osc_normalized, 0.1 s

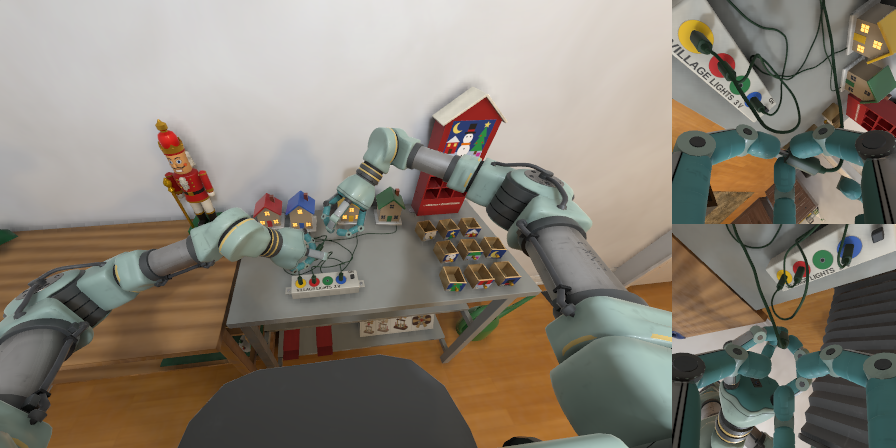R 515 -45 227, -33 58 -74, -88 -48 2, 24, tips 0 -20 132, 17 10 133, -17 10 133. L 493 -3 165, 33 -58 -74, 94 11 33, 11, tips 0 14 132, 11 -6 132, -12 -6 132. Base. Camera 109 -9 639, 72 -8 -69, -11 -99 0

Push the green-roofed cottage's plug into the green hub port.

[-0.013, 0.028, -0.038, 0.016, 0.027, 0.000, 0.65, 0.000, 0.000, 0.000, 0.000, 0.000, 0.000, 0.000, 0.000, 0.000, 0.000, 0.000, 0.000, 0.000, 0.000, 0.000, 1.00, 0.000, 0.000, 0.000, 0.000, 0.000, 0.000, 0.000, 0.000, 0.000, 0.000, 0.000, 0.000]
